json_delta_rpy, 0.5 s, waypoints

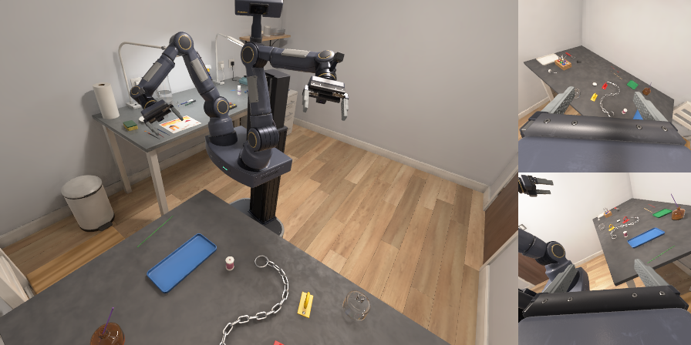R 389 -38 287, -15 94 -31, 95 5 -32, 110. L 105 522 491, 66 63 -41, 73 -67 13, 110. Base. Camera 721 949 774, -53 -61 -59, -78 62 6

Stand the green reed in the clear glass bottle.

{"right": {"position": {"x": 0.3, "y": -0.9, "z": -0.1}, "rotation": {"roll": 0.1, "pitch": 0.0, "yaw": 0.0}}, "left": {"position": {"x": 0.3, "y": -1.0, "z": 0.5}, "rotation": {"roll": 0.1, "pitch": -0.1, "yaw": 0.0}}, "base": {"forward": 10.2, "left": 52.0, "turn_left": 0.1}}
